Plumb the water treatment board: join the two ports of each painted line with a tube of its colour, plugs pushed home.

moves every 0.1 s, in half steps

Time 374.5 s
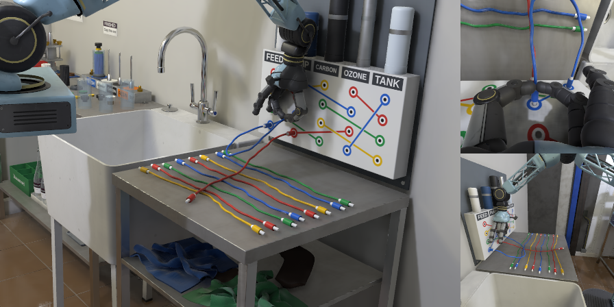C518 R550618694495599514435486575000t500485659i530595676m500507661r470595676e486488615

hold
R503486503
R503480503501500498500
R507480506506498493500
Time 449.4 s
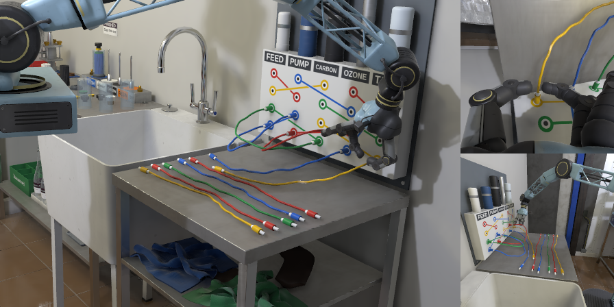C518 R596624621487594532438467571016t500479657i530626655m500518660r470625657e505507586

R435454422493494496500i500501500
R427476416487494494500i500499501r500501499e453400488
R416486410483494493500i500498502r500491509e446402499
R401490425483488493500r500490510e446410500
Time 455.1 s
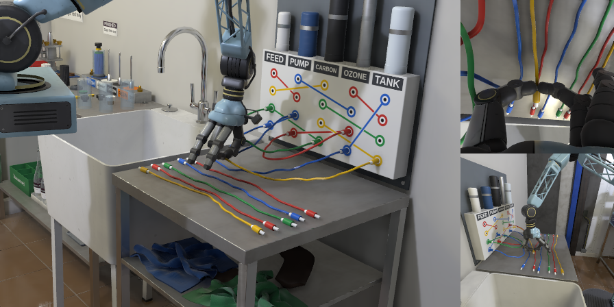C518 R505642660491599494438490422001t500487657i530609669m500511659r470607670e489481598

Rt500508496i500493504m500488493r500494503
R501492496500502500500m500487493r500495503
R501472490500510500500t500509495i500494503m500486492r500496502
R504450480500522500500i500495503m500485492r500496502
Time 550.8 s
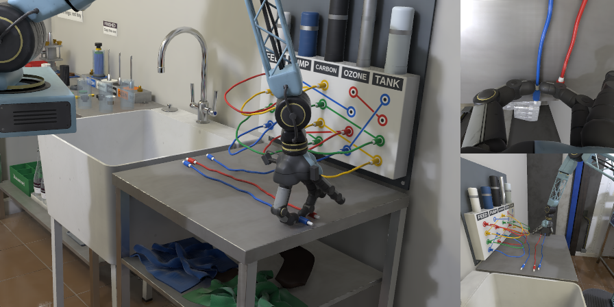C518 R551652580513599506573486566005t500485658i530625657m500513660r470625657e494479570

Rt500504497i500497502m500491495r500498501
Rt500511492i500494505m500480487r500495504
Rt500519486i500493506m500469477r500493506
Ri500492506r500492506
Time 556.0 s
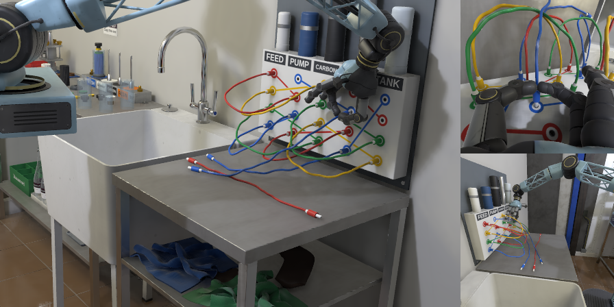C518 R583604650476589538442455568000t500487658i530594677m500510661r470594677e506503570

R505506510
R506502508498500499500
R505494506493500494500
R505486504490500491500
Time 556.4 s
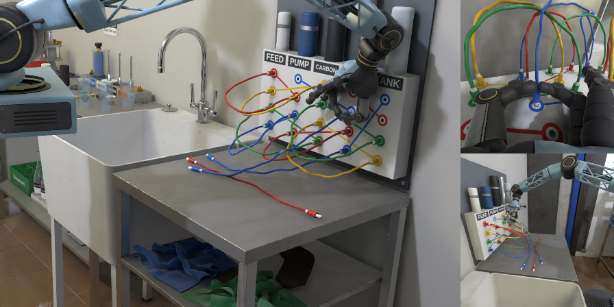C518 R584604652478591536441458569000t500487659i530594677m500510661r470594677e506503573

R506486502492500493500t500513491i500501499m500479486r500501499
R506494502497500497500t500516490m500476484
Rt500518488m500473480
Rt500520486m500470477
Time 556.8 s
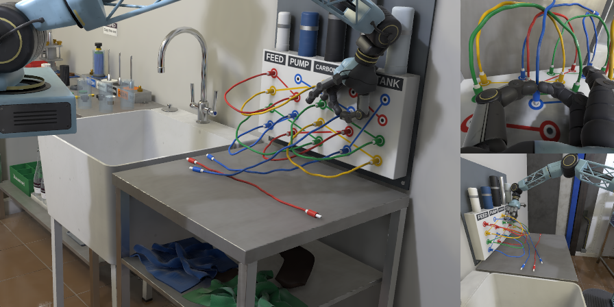C518 R585604651479592533441461570000t500488659i530595676m500510661r470595676e505501574

Rt500522484m500466473
R503490503501500498500m500466472
R504482501499500496500t500522483
R505482504502500492500t500523483
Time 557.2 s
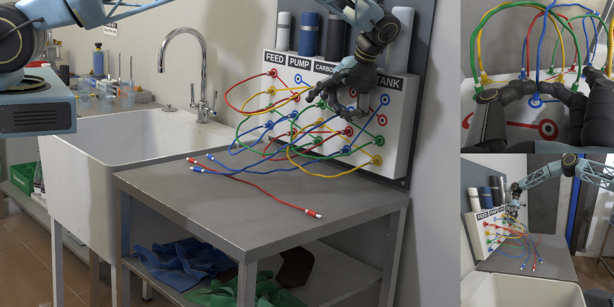C518 R585602651480592533440462571000t500487659i530595676m500510662r470595676e504500574

R508484509505498489500
R514486510510496486500
R516490511515494486500
R517490511512494487500
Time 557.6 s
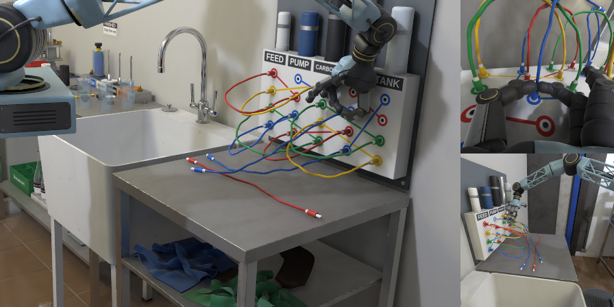C518 R586602652486591538435463566000t500487660i530595676m500510661r470595676e504497570

R520486516
R520488518
hold
R515492513
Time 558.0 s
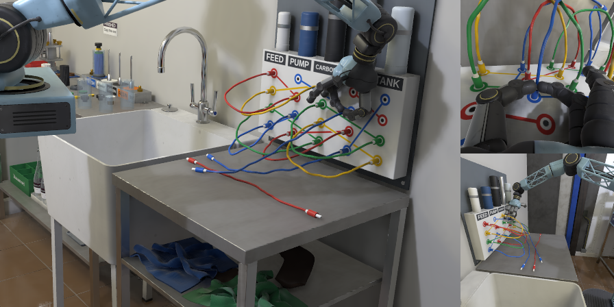C518 R587602653487591539434463565000t500487661i530595676m500510661r470595676e504498570

R513494512
R510496509
R505496506500500500500
R501496502497502503500
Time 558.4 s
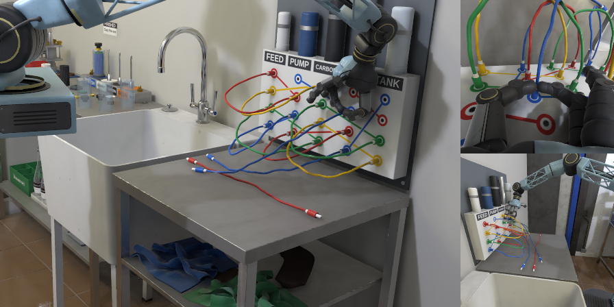C518 R587602653486591538434463565000t500487661i530595676m500510661r470595676e504498570

R500498500494506507500
R498498499494504505500
R498498499498502501500
hold
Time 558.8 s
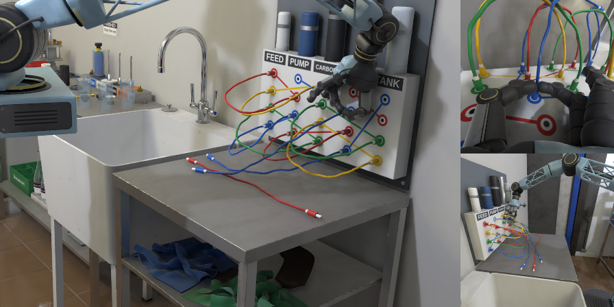C518 R586602653484592536437463568000t500487660i530595676m500510661r470595676e504498572

R501498498
hold
hold
hold
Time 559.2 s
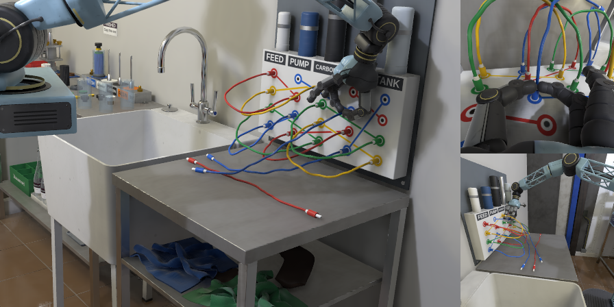C518 R586602653484592536437463568000t500487660i530595676m500510661r470595676e504498572

hold
hold
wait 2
Rt500522483i500503499m500468475r500502499
Rt500511490i500513493m500483486r500510495
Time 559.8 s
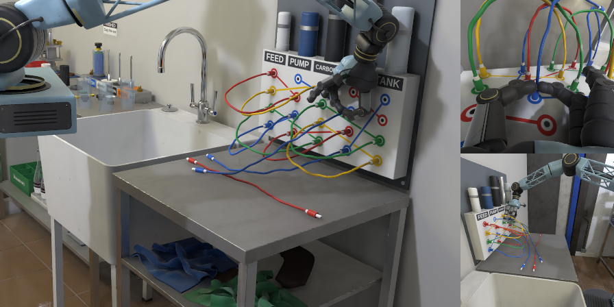C518 R586602653484592536437463568000t500487660i530595676m500510662r470596676e504498572

Rt500498496i500519489m500501496r500522487
Rt500493498i500522486m500508499r500524484
Rt500492499i500519486m500509500r500514491
Rt500493500i500511491m500509501r500514490
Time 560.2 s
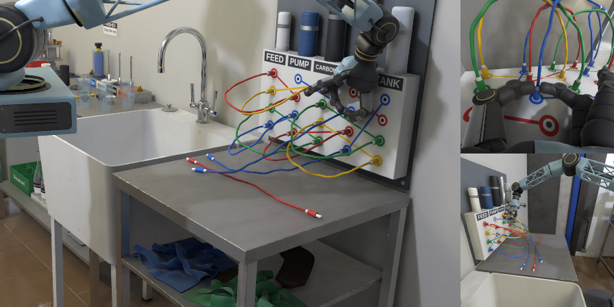C518 R587602652485592535437464569010t500482658i530618662m500516660r470609669e504498572

Rt500497500i500507494m500503500r500516488
Ri500506496r500517487
R495494503r500518485
R491494502i500504496m500499500r500519484
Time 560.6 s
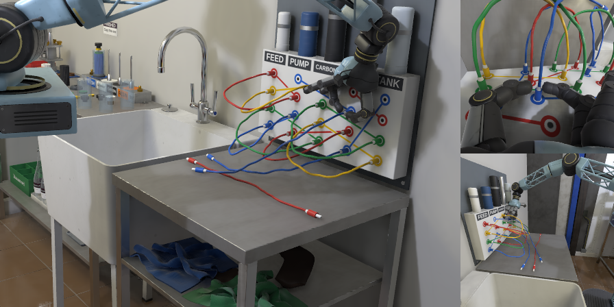C518 R587603651486593534437465569017t500479658i530624657m500519660r470612667e504498573

R484490497i500503497r500520482
R478484491i500504496r500522479
R472468475i500506494r500522479
R469448457506496502500r500524477
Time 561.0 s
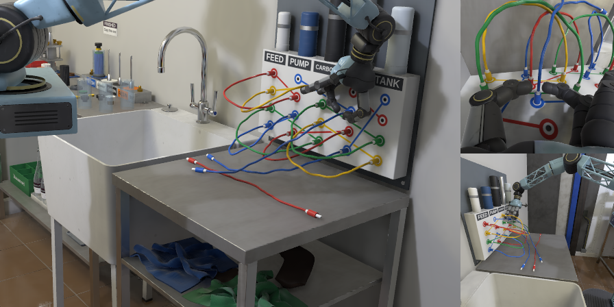C518 R584602648486593533438466571016t500479658i530624658m500518660r470612668e501493570

R456436439502494501500r500526475
R435444422497494497500i500506494r500527474e446408449
R424468411489496495500i500502498r500503497
R417482408483496493500i500500499r500492508
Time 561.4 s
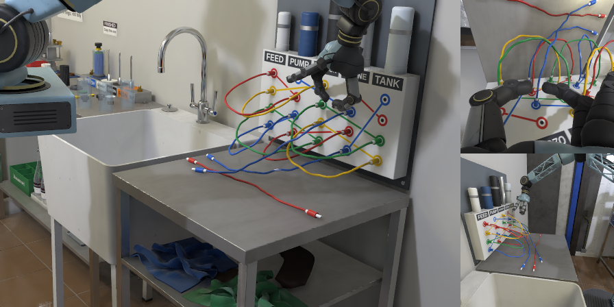C518 R571591632489595528435471571016t500479658i530627655m500518660r470635647e490474561

R408494416483490493500i500499501r500491510
R399506432487482494500r500493507
R394524462490466497500i500501499
R393540502492444498500i500501499
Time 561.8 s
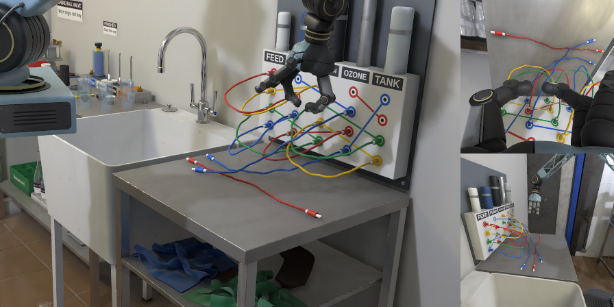C518 R550593618491598518424482563016t500479658i530624658m500518660r470626656e477458555

R396554534494432498500i500501499r500499501
R401558546494428498500
R406558549496426499500
R409556554497426497500
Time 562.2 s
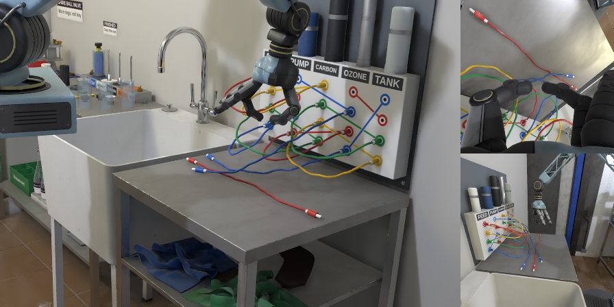C518 R531603625487599509404486522016t500479658i530623658m500518660r470625657e478459560

R414558558497426497500
R417558561497426495500
R423558563499428496500
R427556564501428496500
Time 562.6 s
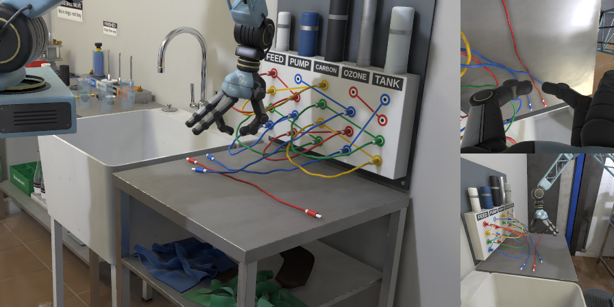C518 R511618639489599499409489460016t500479658i530623658m500518660r470625657e482464571

R430556567501430496500
R433554565501432496500
R439548559501438496500
R452540548503448497500
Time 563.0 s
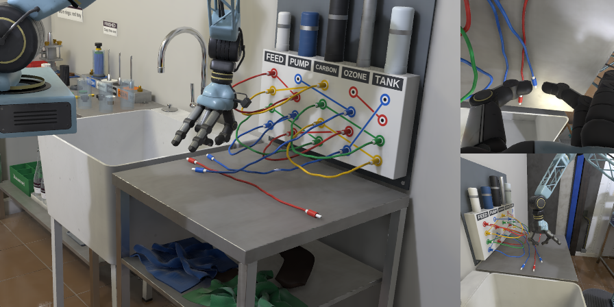C518 R496630653493600494441491420016t500479658i530623658m500518660r470625657e486472585

R468526532503466497500
R485512514502486499500
hold
hold
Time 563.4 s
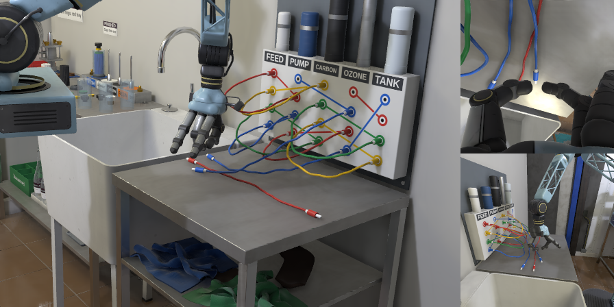C518 R492634658495600495454493411016t500479658i530623658m500518660r470625657e487475590

hold
hold
R499520498501496498500
R499542498503492497500
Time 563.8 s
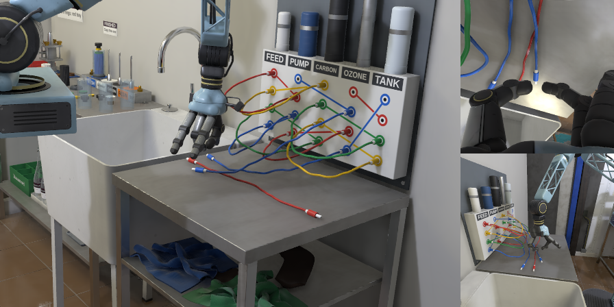C518 R492635657496600495455494411016t500479658i530623658m500518660r470625657e487475590

R499556498504492495500
R501556496504492495500
R498550499
R500540500501498498500
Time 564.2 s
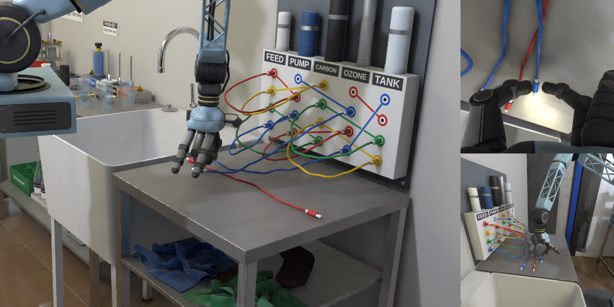C518 R492647657499600497460497408016t500479658i530623658m500518660r470625657e489481596

R501532498
R500524500501500498500
R499514498
R498504499
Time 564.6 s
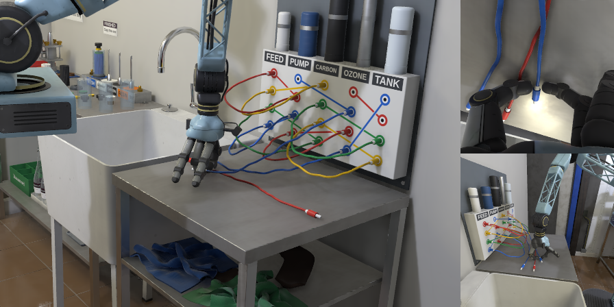C518 R492652657500600497460498408016t500479658i530623658m500518660r470625657e490484600

hold
Rt500501500
Rm500499500
Rt500505500m500495500
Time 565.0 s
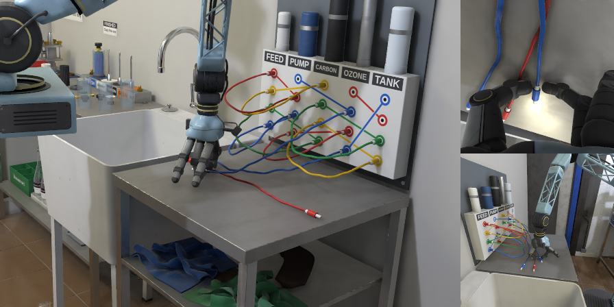C518 R492652657500600498460498408015t500480657i530623658m500518660r470625657e490484600

R496504501
Rm500495500
Rt500499500m500499499
Rt500506497i500499500m500488493r500497503
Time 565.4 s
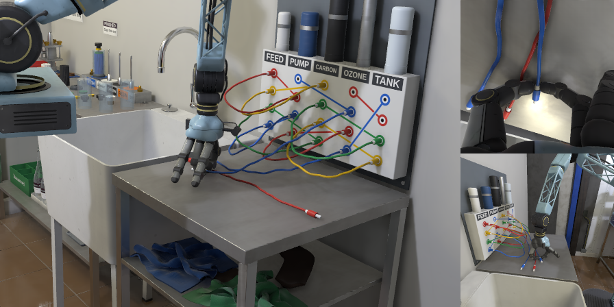C518 R492652657500600498460498408009t500482657i530623658m500515660r470625657e490484600

Rt500514492i500496503m500476484r500493506
R498496499t500520487i500493506m500469477r500493506
R498488499t500519489i500493505m500472480r500492506
R498478499i500494504m500473482r500492506
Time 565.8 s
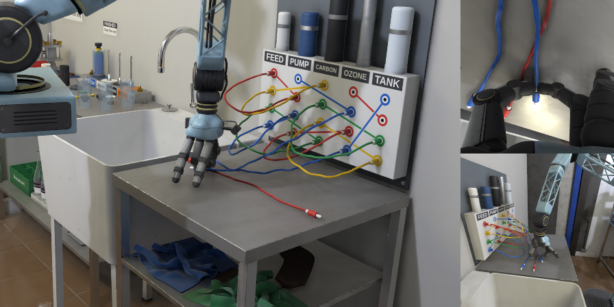C518 R492651657500600497460497408001t500485656i530613667m500510657r470616664e489483600

R500468500t500515492i500493505m500477486r500492506
R500458500t500512494i500492505m500481489r500492505
R501454498t500510495i500492505m500485492r500492505
R500468500t500509495i500496503r500492505
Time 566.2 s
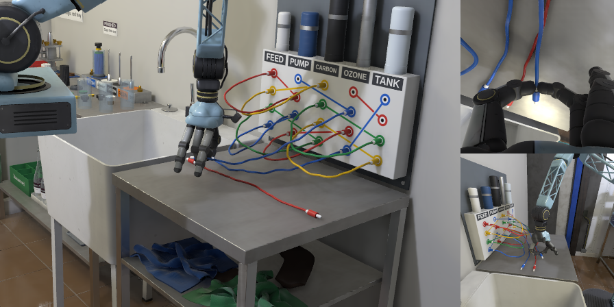C518 R492642657500600497460498408002t500485657i530604672m500510659r470607670e487478595

Rt500510495i500496502m500485492r500492505
R500500500i500498501r500492504
Ri500500499r500496502
Ri500499500r500498501
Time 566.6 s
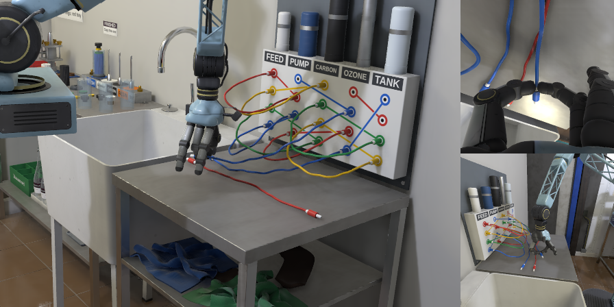C518 R492641657500600497460497408002t500485658i530602673m500510659r470599675e487477594

R504486501499506502500i500498501r500497501
R511464505499518504500i500495502r500497501
R517436505496534505500
R523412507495546509500t500512493m500481489r500498500
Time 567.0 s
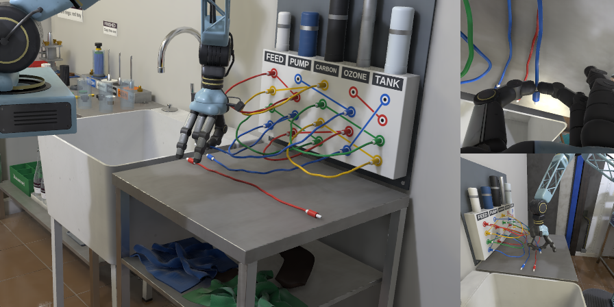C518 R494631658496600496444494417002t500485658i530597675m500510659r470596676e486473591

R525400505495556511500t500514492i500497501m500478486
R523396501494566513500t500516490m500475483
R515404498496574513500t500518488m500473480
R515414498497576512500t500520487m500470478
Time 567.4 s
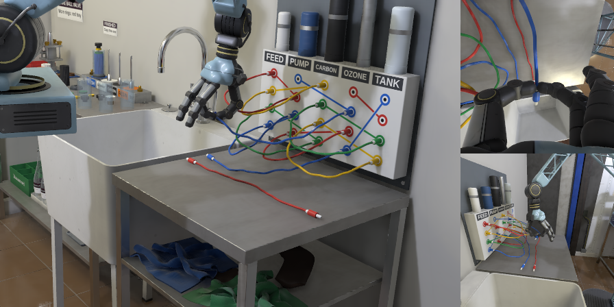C518 R498610658485599498411486456000t500486657i530595676m500510659r470594676e480464582

R521422500498576512500t500521486m500469476
R526424504500576513500
R529424507500574513500
R533424510503574511500
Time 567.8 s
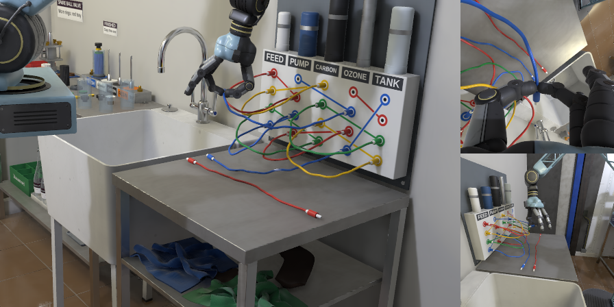C518 R504593660479597509403478511000t500487657i530595676m500510659r470594676e473456576

R535424515505574510500
R541424516505574510500
R551430526507572511500
R567438541509566511500
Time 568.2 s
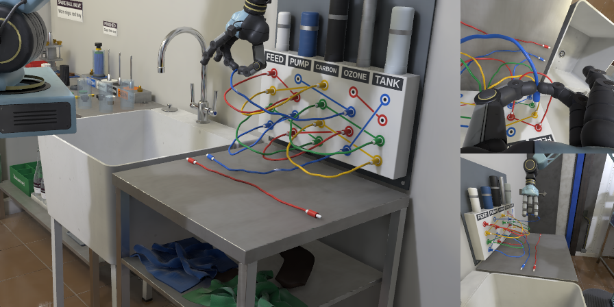C518 R514577665481595525425469559000t500487657i530595676m500510659r470594676e466449572

R583456556511550512500
R596484570511528514500e558552530
R596512577511512512500
R591534573510502509500e580588547
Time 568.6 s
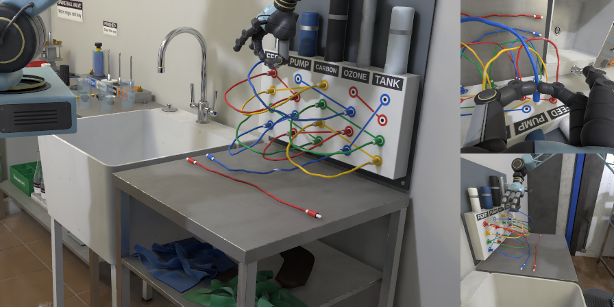C518 R534574680478591536442458570000t500487657i530595676m500510659r470594676e476459578

R575546562508498507500e565582557
R557558548505498504500e547570552
R538562534
R527552523
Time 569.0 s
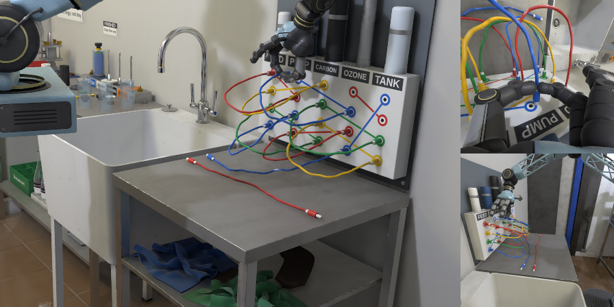C518 R546586690474589538443454568000t500487657i530595676m500510659r470594676e488476589

R517536513
R506518508m500469477r500500501
Rt500517489i500496502m500473482r500497502
R499500498t500514492i500492503m500478486r500493503
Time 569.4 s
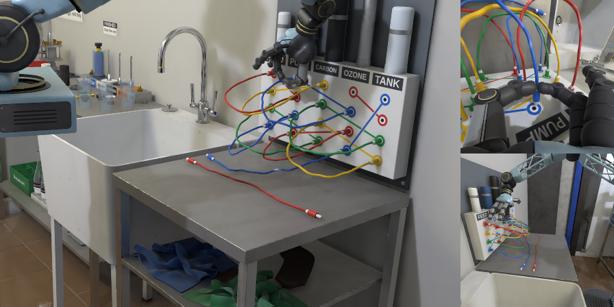C518 R547589692475589538442455568000t500487658i530593677m500510659r470593677e490480591

Rt500511494i500493503m500482490
Rt500510494i500498501m500484490r500498501
R500500500i500503499m500483490r500503499
R508496502
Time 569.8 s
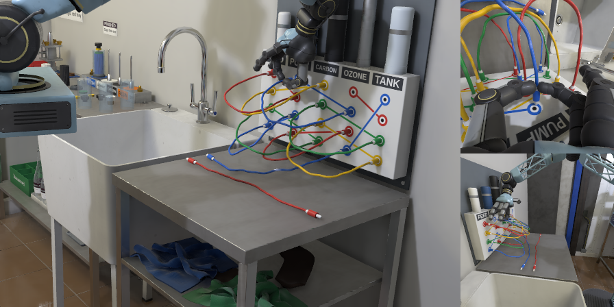C518 R547589691475589538442455568001t500486658i530590678m500510660r470590678e490480590

R518494503i500504498r500504498
R519498508
R512504510
R506506508
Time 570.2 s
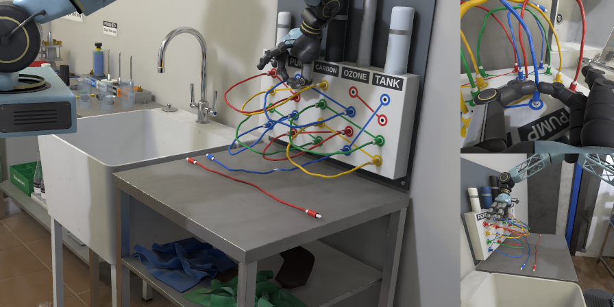C518 R550589693475589538442455568001t500486658i530593677m500510660r470594677e492483592

R504504507
R506502508495500494500t500511493i500501500m500482489r500501500
R507500511490500491500t500514491m500479486
R505496510492500491500t500516490m500475483
